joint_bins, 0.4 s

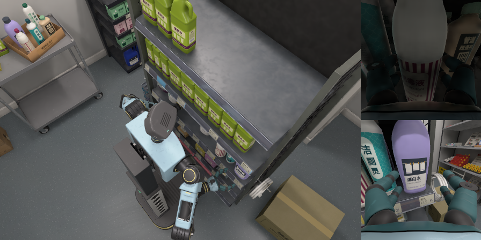R joints -62 33 -14 125 71 60 38, 287 -317 104, 94 -33 0, -33 -94 0, 85, tips 19 -50 131, 19 51 131, -19 51 131, -19 -50 131. L joints 3 50 -46 102 105 45 31, 542 264 102, 100 -1 0, -1 -100 0, 62, tips 19 37 130, 19 -41 131, -19 -41 131, -19 38 131. Torso joints 734. Base. Camera -180 -505 1655, 28 38 -88, 77 -64 -3

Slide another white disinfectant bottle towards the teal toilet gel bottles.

128 128 128 128 128 128 128 192 128 128 128 128 128 128 128 128 128 128 128 128 127 130 126 132 124 125 130 107 128 128 128 128 128 128 128 128 128 128 128 128 128 128 128 128
